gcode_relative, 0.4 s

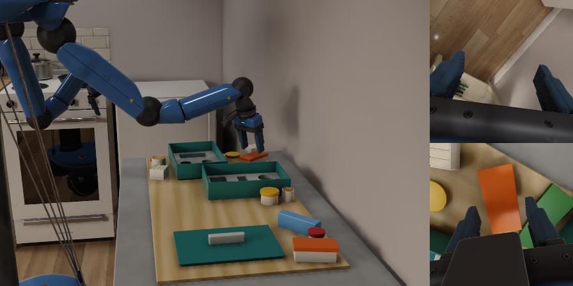R 656 -461 80, 25 3 -97, 12 -99 0, 63. L 496 299 118, 35 7 -93, 93 4 35, 94. Base. Camera -576 -1782 627, 60 75 -28, 78 -63 -1

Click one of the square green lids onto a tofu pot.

T1 G91 G1 X-1.2 Y-17.7 Z38.5 A0.3 B0.1 C-12.4 S34.0
